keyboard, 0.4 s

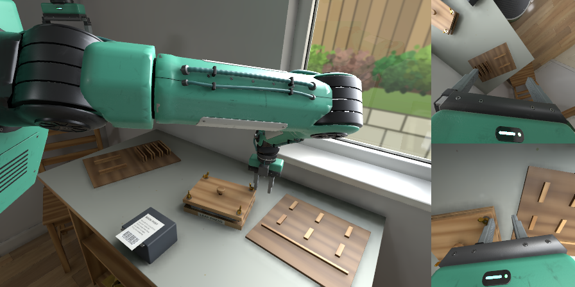R 179 533 715, 0 100 0, 92 0 -39, 39. L -470 73 854, 0 100 0, -100 0 -1, 110. Base. Camera 614, 1 45 90, 100 -1 0

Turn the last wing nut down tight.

R> a9 r15 w3
